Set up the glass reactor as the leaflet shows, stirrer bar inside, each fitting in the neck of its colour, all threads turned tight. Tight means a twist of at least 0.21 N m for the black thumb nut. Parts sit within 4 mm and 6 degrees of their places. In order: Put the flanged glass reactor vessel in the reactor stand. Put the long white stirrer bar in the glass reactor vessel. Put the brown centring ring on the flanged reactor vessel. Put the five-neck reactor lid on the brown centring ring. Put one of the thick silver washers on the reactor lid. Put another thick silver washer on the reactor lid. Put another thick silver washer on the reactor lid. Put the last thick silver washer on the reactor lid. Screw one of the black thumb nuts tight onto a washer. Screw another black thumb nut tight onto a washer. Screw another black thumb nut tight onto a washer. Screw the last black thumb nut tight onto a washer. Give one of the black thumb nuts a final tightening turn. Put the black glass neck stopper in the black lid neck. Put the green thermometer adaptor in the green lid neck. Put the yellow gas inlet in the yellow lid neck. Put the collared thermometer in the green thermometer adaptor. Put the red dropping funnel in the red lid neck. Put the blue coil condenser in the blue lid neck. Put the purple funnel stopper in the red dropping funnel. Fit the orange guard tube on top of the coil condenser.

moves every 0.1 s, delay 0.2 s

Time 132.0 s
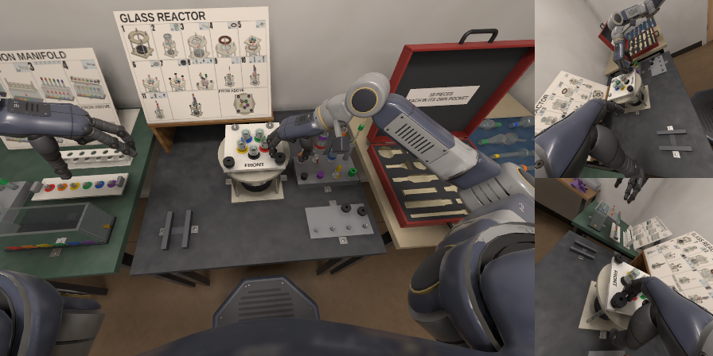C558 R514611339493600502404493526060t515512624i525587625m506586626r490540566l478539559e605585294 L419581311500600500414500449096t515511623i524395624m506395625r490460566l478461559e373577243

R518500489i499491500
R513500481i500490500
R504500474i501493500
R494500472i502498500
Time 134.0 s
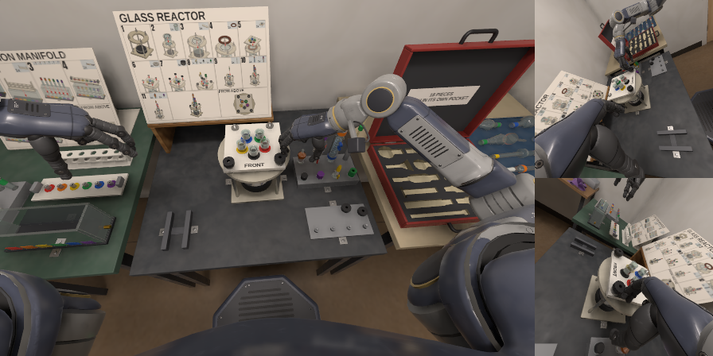C558 R522612338493600502404493528055t515512624i522581625m506583626r490540566l478539559e608586288 L419582310500600500414500449096t515511623i524395624m506395625r490460566l478461559e373577243

R487500478i501503500
R480502484i500504500m502504500
R478503494m502508501
R479504503m502513502e491495519
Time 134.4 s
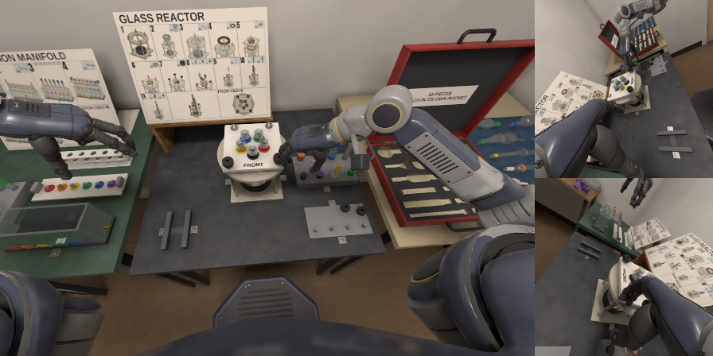C558 R518611329492600503404492528050t515512624i524580625m505573623r490540566l478539559e609588286 L419581311500600500414500449096t515511623i524395624m506395625r490460566l478461559e372577244

R485503513m501515502
R491501519m500513502
R500500522m499508501
R506500520m498501500
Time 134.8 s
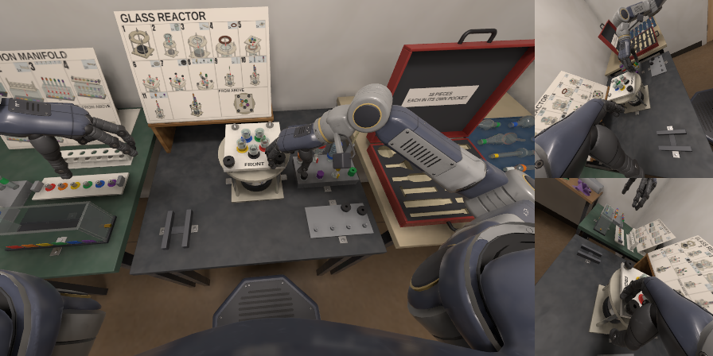C558 R512612332493600502404493526058t515512624i524582625m508587625r490540566l478539559e606586293 L419581311500600500414500449096t515511623i524395624m506395625r490460566l478461559e373577244

R510499515m499495499
R513499511m499494499
R510499506m500495500
R506500501i499494500
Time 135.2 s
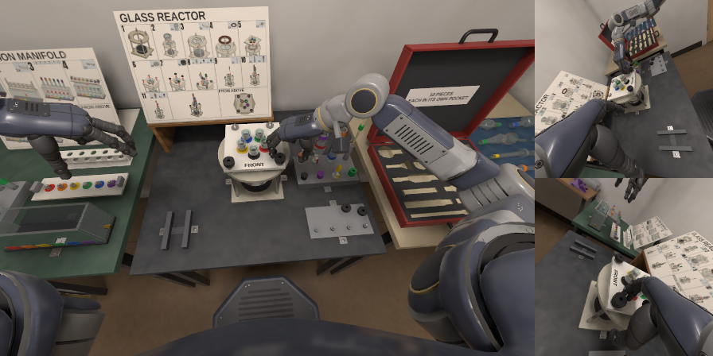C558 R515612340493600502404493526059t515512624i524587625m507585625r490540566l478539559e605586293 L419581311500600500414500449096t515511623i524395624m506395625r490460566l478461559e373577243

Ri499493500
Ri499492500
Ri500492500
Ri500492500
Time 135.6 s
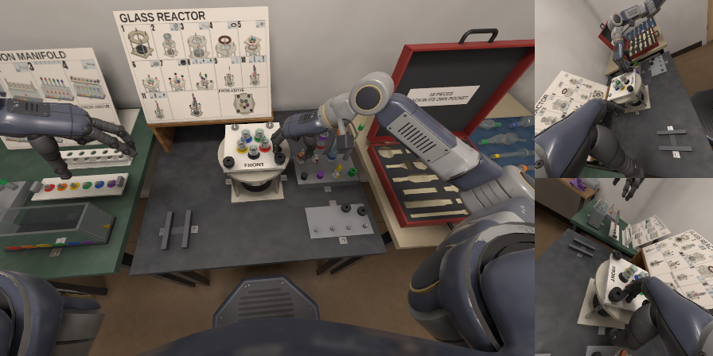C558 R516612340493600502404493527058t515512624i523586625m507583625r490540566l478539559e606586293 L419581311500600500414500449096t515511623i524395624m506395625r490460566l478461559e373577243

hold
Ri500493500
Ri501493500
hold
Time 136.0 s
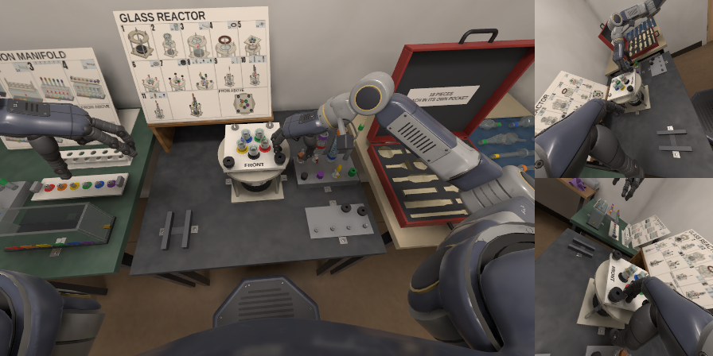C558 R516611340493600502404493527056t515512624i523583625m507583625r490540566l478539559e606586293 L419581310500600500414500449096t515511623i524395624m506395625r490460566l478461559e373577243

R508500496
R515500494e508500489
R516500488e511501485
R513500482e510503484
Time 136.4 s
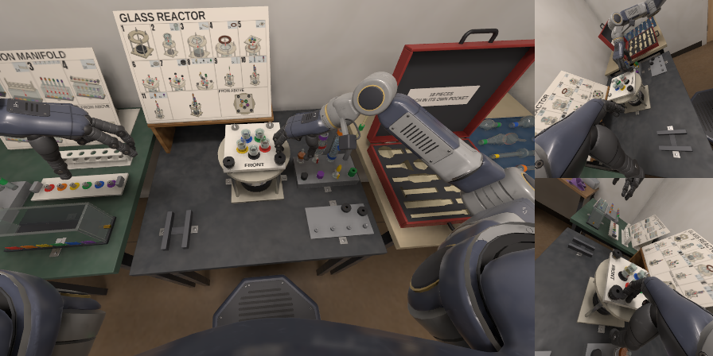C558 R519612340493600502404493527055t515512624i523580626m507583625r490540566l478539559e608586290 L419582310500600500414500449096t515511623i524395624m506395625r490460566l478461559e373577243

R504500475i501499500e507504486
R495500473i500503500e505503490
R488500478i500505500
R481502484i500505500
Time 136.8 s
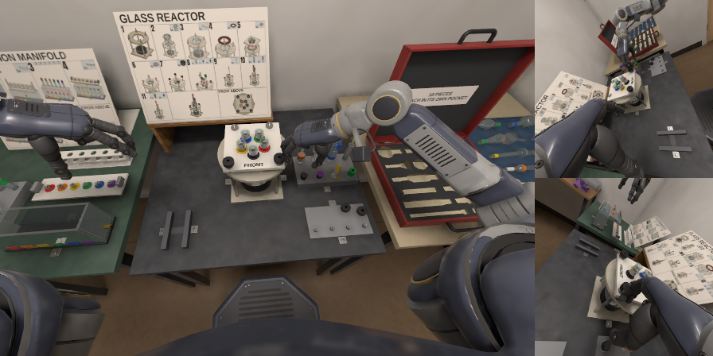C558 R522612333493600503404493528052t515512624i524576625m505581625r490540566l478539559e610587285 L419581311500600500414500449096t515511623i524395624m506395625r490460566l478461559e373577243

R478503493m502507501
R479503502m501512502
R485503513m500513502
R491501518m499511502
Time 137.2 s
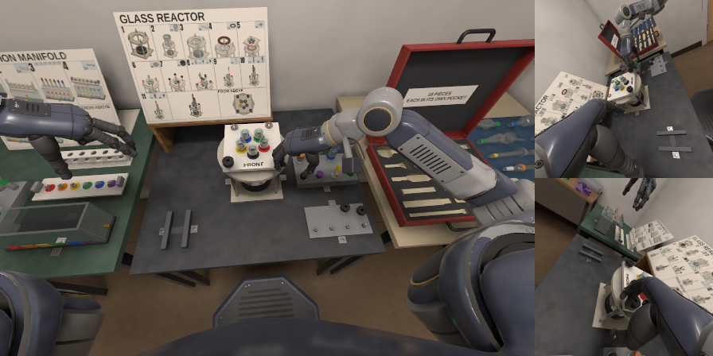C558 R515611328493600502404492526052t515512624i524582625m507576624r490540566l478539559e609587287 L419581311500600500414500449096t515511623i524395624m506395625r490460566l478461559e373577244

R499500522
R505500521
R510499515m499496499e502496501
R515499511m500495499
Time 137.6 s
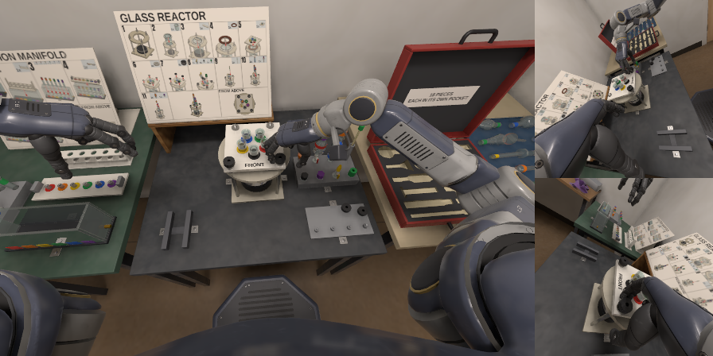C558 R512612337493600501404493526059t515512624i524584625m507588626r490540566l478539559e605586293 L419582311500600500414500449096t515511623i524395624m506395625r490460566l478461559e373577243

R518500506m500495499
R519500500i499492500
R518500490i499490500
R514500481i500490500
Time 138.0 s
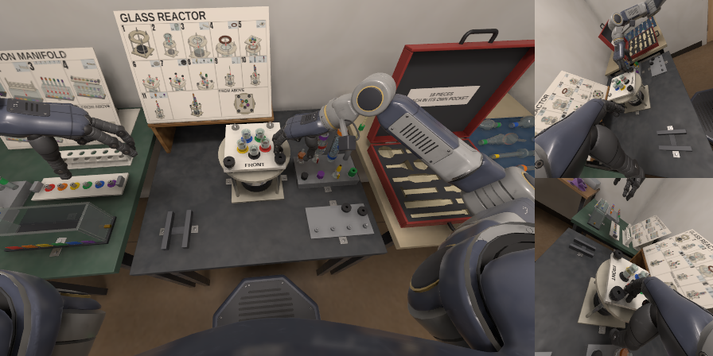C558 R518612340493600502404493527059t515512624i524589625m506583625r490540566l478539559e607586292 L419581311500600500414501449096t515511623i524395624m506395625r490460566l478461559e373577243

R505500474i501493499
R495500472i501498500e505502490
R487500478i501503500e501499499
R482501483e496500507
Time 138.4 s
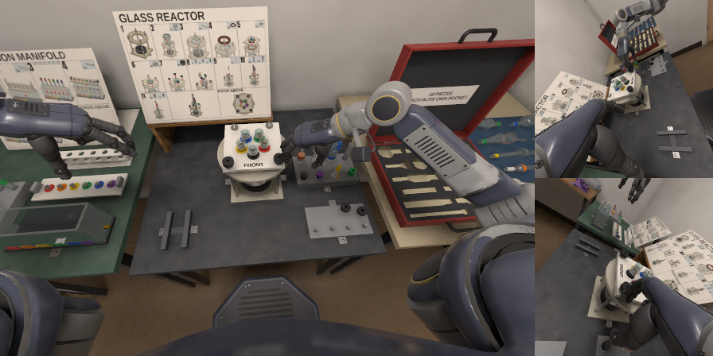C558 R522612333493600503404493528053t515512624i523578625m505581625r490540566l478539559e610588285 L419581310500600500414500449096t515511623i524395624m506395625r490460566l478461559e373577243

R485503487i500504500m502508501e496501507
R493502491t500504500i500496500m501502502e500500502
R498490495t500506501e501493505
R499477498500499500500t500506500i500495500m500496500e500487510
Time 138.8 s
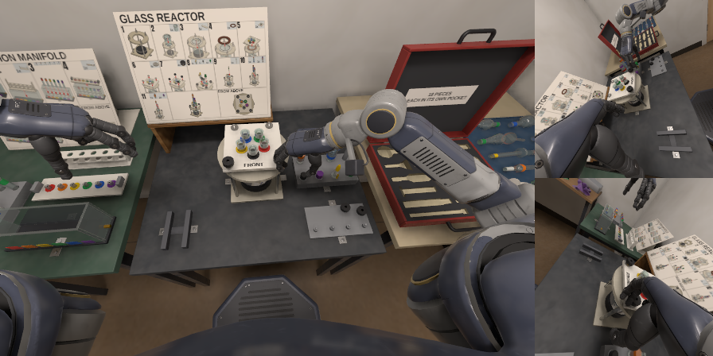C558 R517612327493600502404492527053t515512624i524581625m507579624r490540566l478539559e610588285 L419581311500600500414500449096t515511623i524395624m506395625r490460566l478461559e373577244

R492482507500491499500t500505500e490485524
R484493518499481497500t501516497i499493499m500493498r500501498l501500498
R480499524499476497500t500503500i500498500m500498500r500501500l501500500
R480500523500476497500t500497501i500500501m500501501r500500501
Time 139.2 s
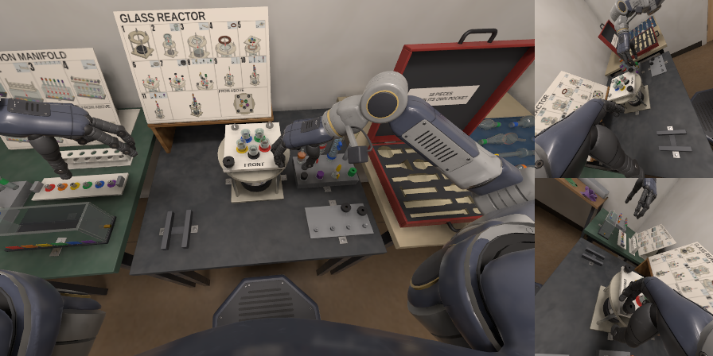C558 R513605330495600501401495513039t515521624i523575625m507575625r490540566l479539559e605582295 L419581311500600500414500449096t515511623i524395624m506395625r490460566l478461559e373577244

R487501513501476497500t499492501m500503501
R495503503501477498500i500502500e482493517
R500507499501486499500
R502512499t500502500i500498500m500498500
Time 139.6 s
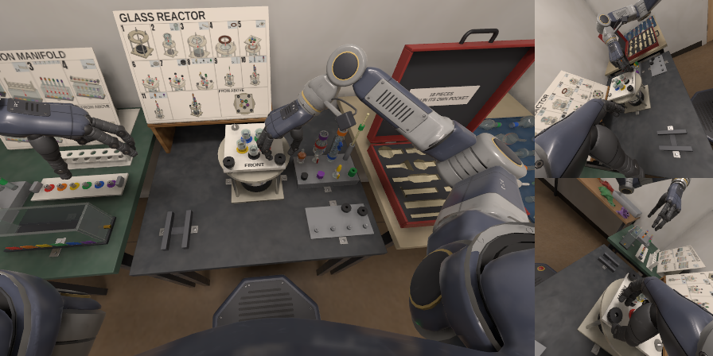C558 R508606336499600500402499480041t515519624i524575626m507575625r490540566l479539559e596579305 L419581310500600500414500449096t515511623i524395624m506395625r490460566l478461559e373577243

R502513499t500507499i500496499m500497499r500500499
R501511499500500500500t500503500i500498500m500498500
R500507499t500504500i500495500m500496500
Rt500502501m500496501
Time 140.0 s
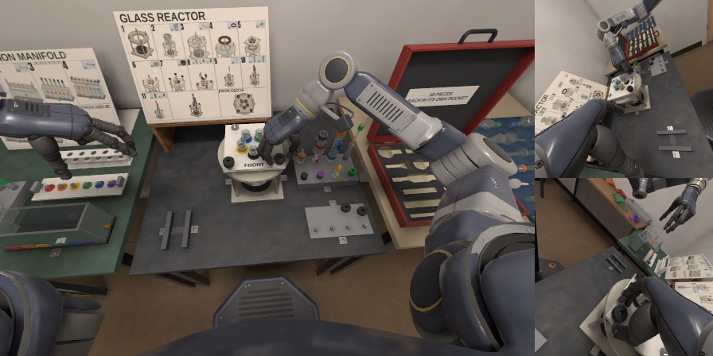C558 R508611336500600500404500472035t515522624i523572625m507573625r490540566l479539559e593580307 L419581311500600500414500449096t515511623i524395624m506395625r490460566l478461559e373577243

Rt500503500i500496500m500496500
R501499499t500504500i500495500m500495500
Rt500499500i500495500m500495500
Rt500499500i500495500m500495500
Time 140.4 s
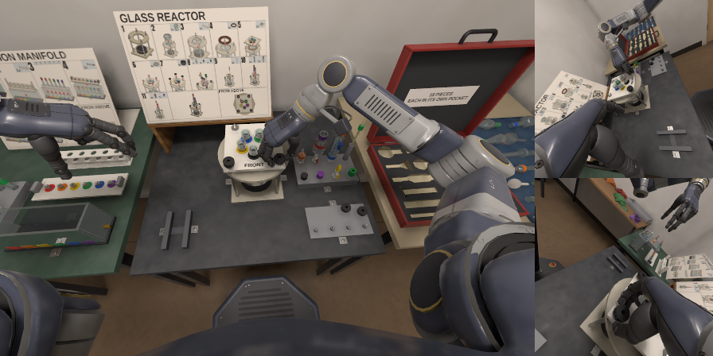C558 R507612336500600500404500472029t515525624i523568625m507569625r490540566l479539559e593581307 L419581311500600500414500449096t515511623i524395624m506395625r490460566l478461559e373577243

Ri500499500m500495500
Rm500497500
Rt501516496i499492498m499494497r500500499l500500499
Rt503528491i498486495m499488494r500500497l500500497
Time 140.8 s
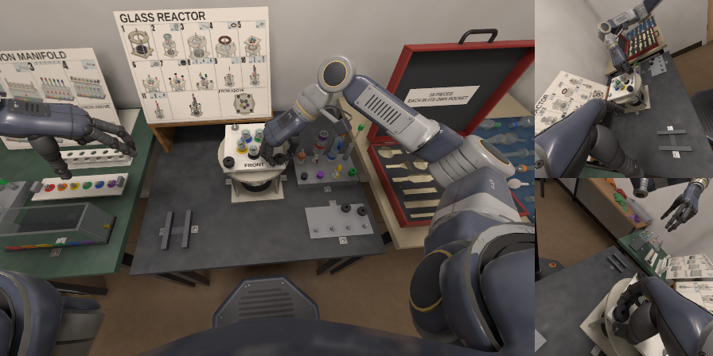C558 R507612336500600500404500472026t515524624i524565626m507564626r490540566l479539559e593581307 L419581311500600500414500449096t515511623i524395624m506395625r490460566l478461559e373577243

Rt503526492i498487496
R501499499500502500500t503527490i498486495m500487494r500500497
R501499499500513500500r500500497l501501498
R501499499500526500500t504529489i498485494l501501498
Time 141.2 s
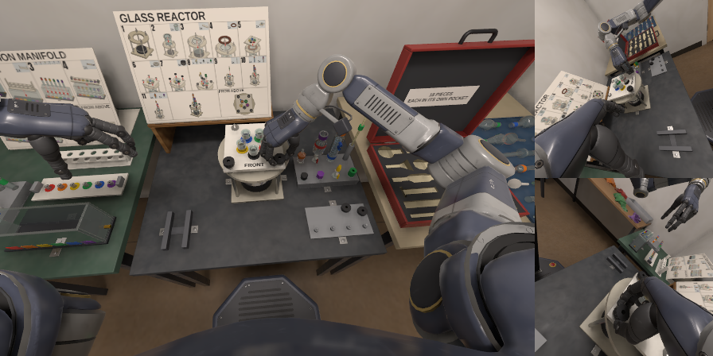C558 R507612336500600500404500472021t514527624i523563625m506563625r490540563l479539557e593581307 L419581311500600500414500449096t515511623i524395624m506395625r490460566l478461559e373577243

R501499499501532500500t505531488i497484494m499485493r500500497l500501498e517499486
R501499499501533500500t506531488i497483494r500500497l500500498
R501499499500533500500t508532487m498484492l500500498
R501499500500534500500t509536484i497482493m498482491r500501498l500500498
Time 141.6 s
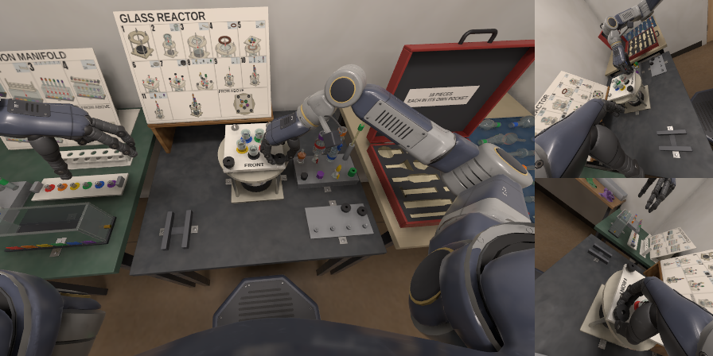C558 R508612337500600500401500511020t512528624i524563625m507563625r490540560l479541554e598582302 L419581311500600500414500449096t515511623i524395624m506395625r490460566l478461559e373577243

R501499500500533500500t510538483i497481493m498481491r500501498l500501498e505493499
R501499500500532501500i497481492
R501499500500529501500r500501499
R501499500500525500500
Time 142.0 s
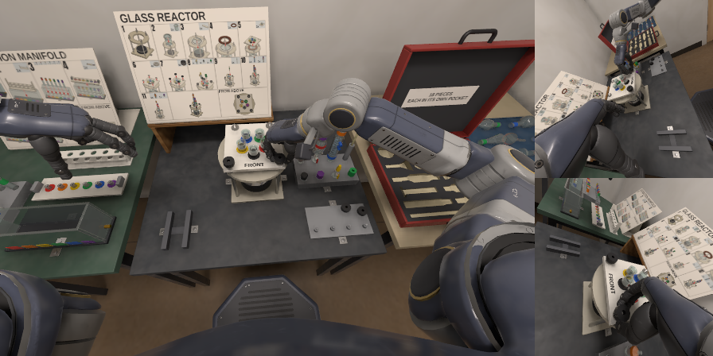C558 R507612337500600500421500562019t510528623i524562625m506563625r490541557l478541551e602580300 L419581311500600500414500449096t515511623i524395624m506395625r490460566l478461559e373577244

R501499500500515500500t514538482m500481490r499502499
R502499500500506500500
Rt517538482m499480490
hold
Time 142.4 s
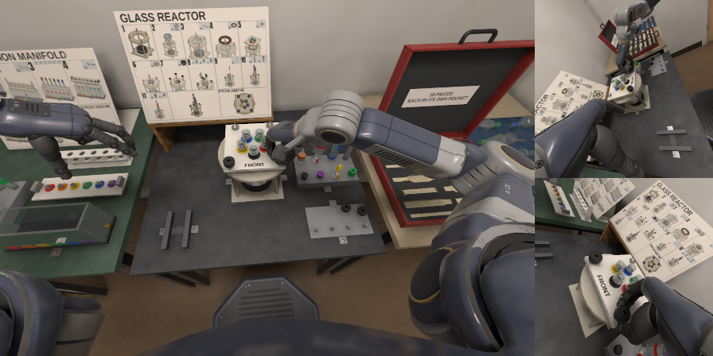C558 R507612336499600500437499578019t507528623i524561624m507563625r490542556l478541551e600580302 L419581311500600500414500449096t515511623i524395624m506395625r490460566l478461559e373577244

R501499500500502500500
R501499499500515499500t518538482e491495510
R501499499500531499500
R501499500500538500500t519538481i496482492m497479489
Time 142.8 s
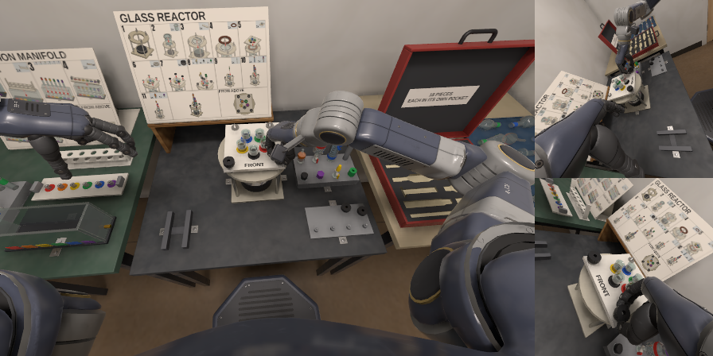C558 R507612337499600500441500581019t508529623i525561625m508564625r490543556l478541551e600580302 L419581311500600500414500449096t515511623i524395624m506395625r490460566l478461559e373577244

R502499500500538500500e468498523
R503499500500525500500t516538481i496484493m496477488
R503499500500510500500
R504499500m493475487
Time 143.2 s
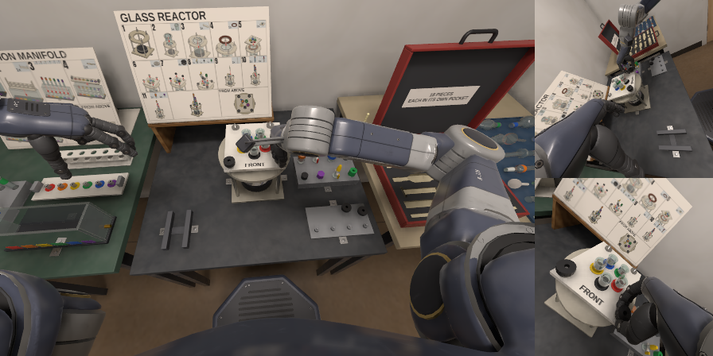C558 R507612336500600501490499599019t512529623i524560624m511565625r490543556l478541551e588579312 L419581311500600500414501449096t515511623i524395624m506395625r490460566l478461559e374577243

hold
Rt514532487i497487495m493479490
Rt506513497i499495498m497492497
Rt500499500i500501500m501500500
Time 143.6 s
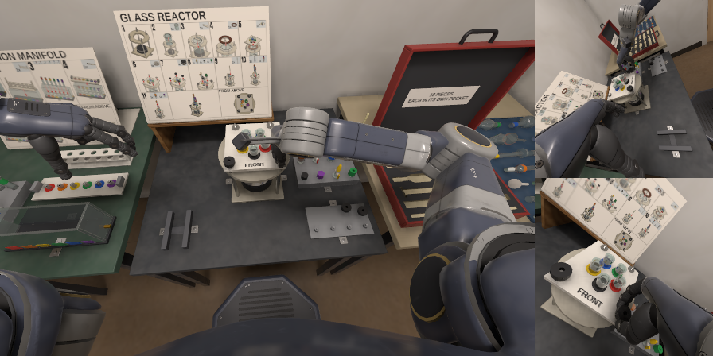C558 R507612336500600500491499600019t512529623i524560624m511565625r490543556l478541551e587579312 L419581311500600500414500449096t515511623i524395624m506395625r490460566l478461559e374577243

Rt500498500i500502500m504501500
Rt501497500i500503500m502503500
Rt501497500i500503500m502504500
Rt502491500i500510500m499509499r500498503l500499503
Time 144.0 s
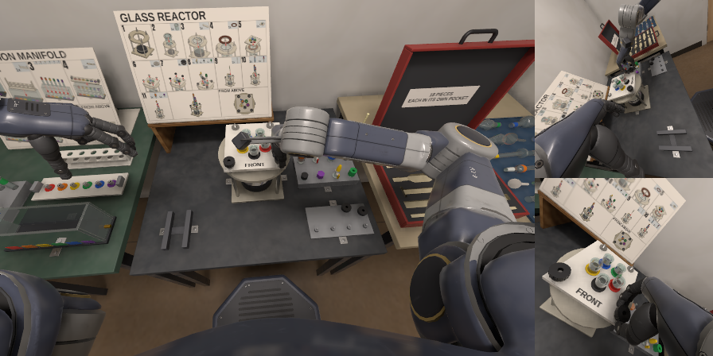C558 R508612337500600501492499600025t512525624i525563625m512568626r490543556l478541551e587578312 L419581311500600500414500449096t515511623i524395624m506395625r490460566l478461559e373577243

Rt502493500i500512500m497506499r500498506
R500500499500500500500t502496501i499509501m497503500r500498506l501497504
Ri499503501m496500501r500500502l501499504
Rr500500502l501499504
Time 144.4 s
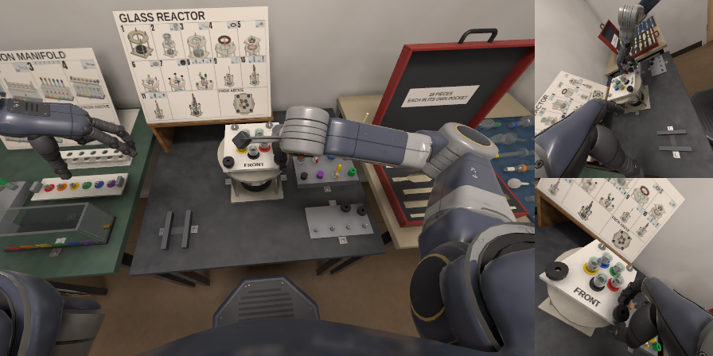C558 R508612337500600500493500600041t514518624i525574625m510575625r490541560l478540554e587578312 L419581311500600500414500449096t515511623i524395624m506395625r490460566l478461559e373577243

Rt501501500r500500502
R501498499r500499503
R501493499r500500502l500500502
R501486498t500501500i500499500m499499500r500500502
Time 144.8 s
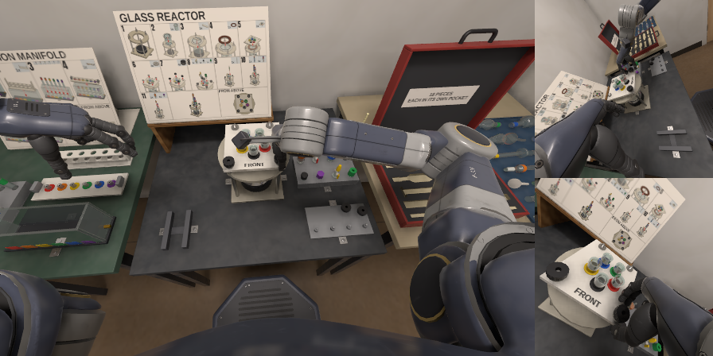C558 R508612337500600500493500600041t515519625i524575626m507575626r490540564l479539558e586578312 L419581311500600500414500449096t515511623i524395624m506395625r490460566l478461559e373577243

R503480497500497500500
R508476497500492500500i500499500
R519483495500487500500e528494484
R531494492500482500500e544505467
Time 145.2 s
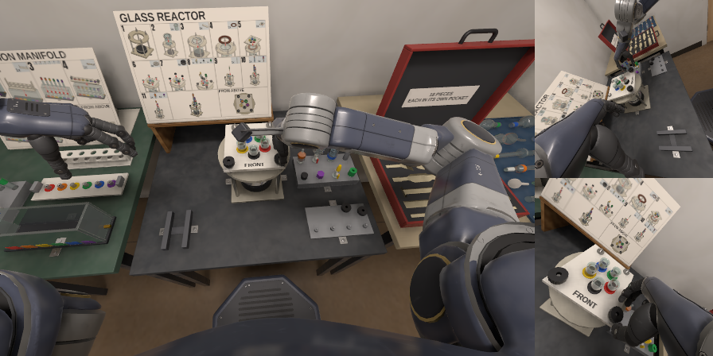C558 R509605336500600500489499599039t515520625i524574626m506574626r490540566l479539560e587576313 L419581311500600500414500449096t515511623i524395624m506395625r490460566l478461559e373577243

R541507489499475500500e554518446
R547518486499469500500e555527426
R545523486500467501500e544521421
R540524488500466501500e529515430
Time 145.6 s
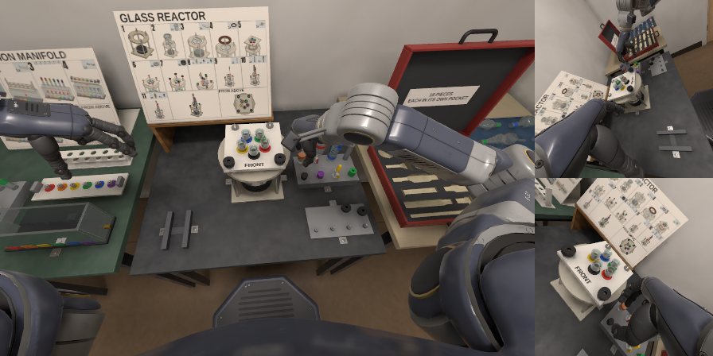C558 R523605332501600499457501590039t515520625i524574626m506574626r490540566l479539560e604578298 L419581311500600500414500449096t515511623i524395624m506395625r490460566l478461559e373577243

R537525490500466500500
R535527491501466500500
R535529491501466500500
R536534490500464500500
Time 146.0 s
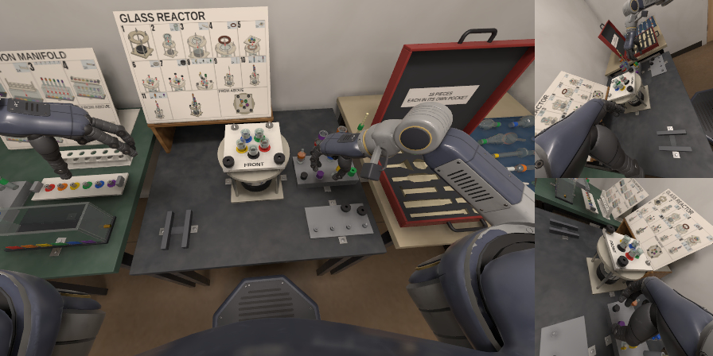C558 R540616328500600500418500558039t515520625i524574626m506574626r490540566l479539560e618587268 L419581311500600500414500449096t515511623i524395624m506395625r490460566l478461559e373577244

R537539490500462500500
R533539491501466500500e497505500
R526537492501472499500e498502505
R518532494500479499500e497503508
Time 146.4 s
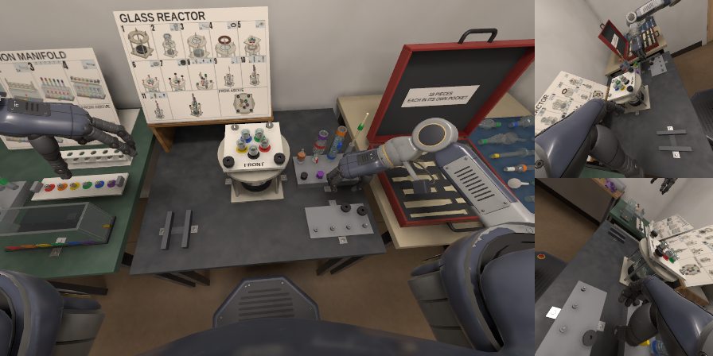C558 R558634323499600500400499502039t515520625i524574626m506574626r490540566l479539560e617593258 L419581311500600500414500449096t515511623i524395624m506395625r490460566l478461559e373577244

R511526496500485499500e497504508
R506517498500491499500e498502506
R502510499500495499500
R500505499
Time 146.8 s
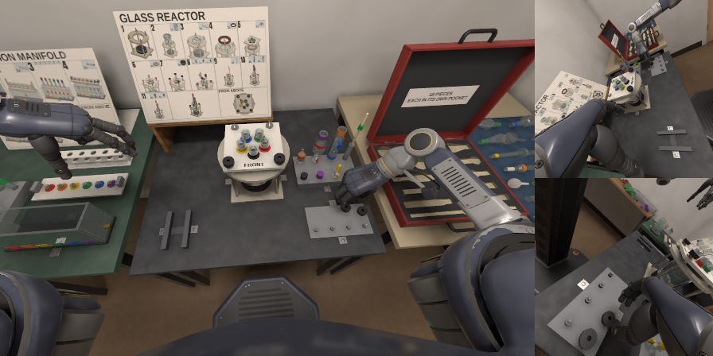C558 R563646322499600500403499477039t515520625i524574626m506574626r490540566l479539560e616595260 L419581311500600500414500449096t515511623i524395624m506395625r490460566l478461559e373577244

R500502499501499500500
hold
hold
R500509500
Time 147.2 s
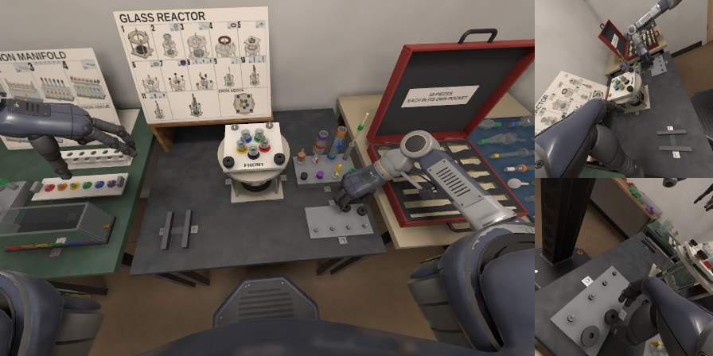C558 R564648321500600500403500475039t515520625i524574626m506574626r490540566l479539560e615595261 L419581311500600500414500449096t515511623i524395624m506395625r490460566l478461559e373577244

R501519500499500500500t500501500i500499500m500499500
R500521500t500505499i499497499m500497499l500500499
R500517499t500503500i500496500m500496500l501500500
R500509499t500505500i500495500m500495500
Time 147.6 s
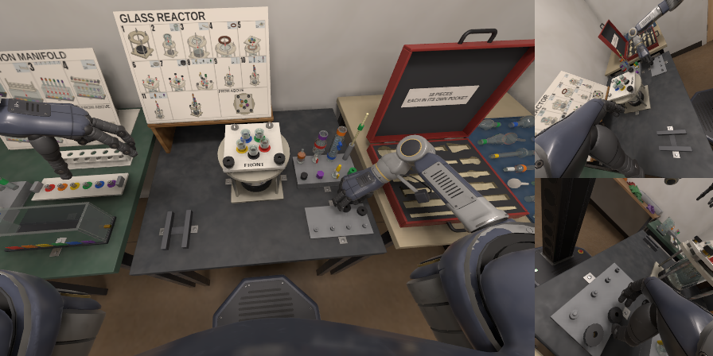C558 R564653322500600499403499475038t515520625i524573626m506573626r490540566l479539560e614597261 L419581311500600500414500449096t515511623i524395624m506395625r490460566l478461559e373577244

Ri500496500m500495500
R500500499t500504500i500495500m500495500
Rt500504500i500495500m500495500
Rt500504500i500495500m500495500
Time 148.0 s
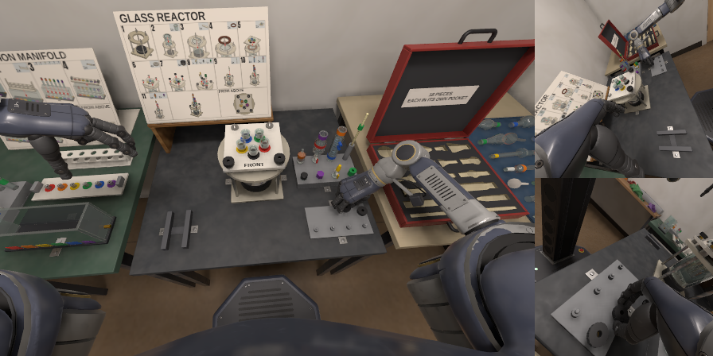C558 R564657322500600499403500475027t515526624i524568625m506567625r490540566l479539560e613599261 L419581311500600500414500449096t515511623i524395624m506395625r490460566l478461559e373577244

Rt500499500i500501500m500495500
Rt500504499i499498499m500498499
Rt501510497i499495498m500497498r500500498l500501498
Rt501513497i499494499m500497498r500500497l500500497
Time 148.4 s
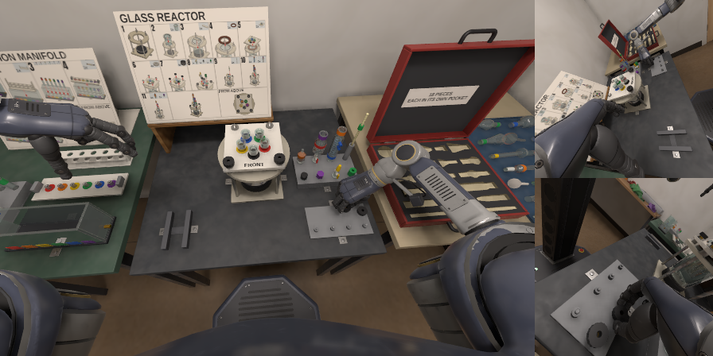C558 R564657322500600499403500475024t515525625i524566626m506563626r490540566l479539560e613599261 L419581311500600500414500449096t515511623i524395624m506395625r490460566l478461559e373577244

R500498499
R500491499t501510498r500500497l501500497
R500482501500501500500i499494498m500496498r500500497e505491502
R496472505500502500500i499493498m500495498l501501498e506488507
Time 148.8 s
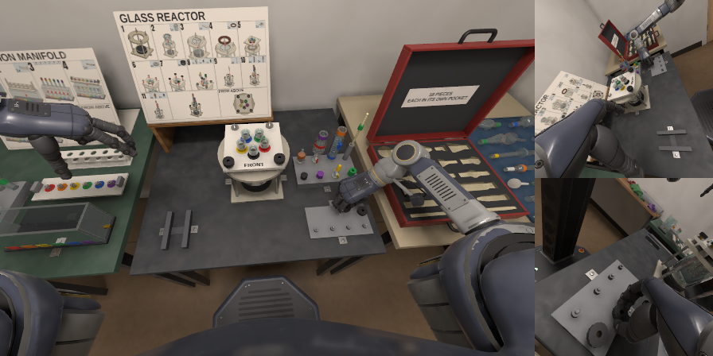C558 R564655322500600499403500475022t515528624i524565626m506564625r490540563l479539557e613598261 L419581311500600500414500449096t515511623i524395624m506395625r490460566l478461559e373577244

R491464510500504500500t501511497r500500497l500500498e505487512
R483459517500505500500l500500498e503486521
R476458523500507500500r500501497l500500498e500484530
R469459528500508500500t501512497l500501498e496483536
